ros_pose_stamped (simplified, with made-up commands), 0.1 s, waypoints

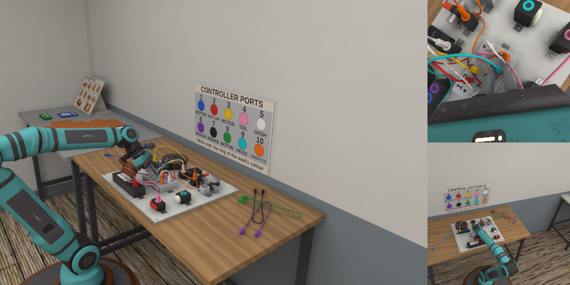R 400 -109 72, 33 -47 -82, -81 -58 0, 19. Base. Camera -463 -1189 725, 72 61 -33, 66 -75 3
pose: {position: {x: 0.3998, y: -0.1085, z: 0.0724}, orientation: {x: 0.849, y: -0.434, z: 0.268, w: 0.138}}
gripper: {position: 0.0188}
base: {forward: 0.0000, left: 0.0000, turn_left: 0.000}

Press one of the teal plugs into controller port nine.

pose: {position: {x: 0.3927, y: -0.0989, z: 0.1269}, orientation: {x: 0.847, y: -0.438, z: 0.269, w: 0.138}}
base: {forward: -0.0004, left: -0.0007, turn_left: 0.000}
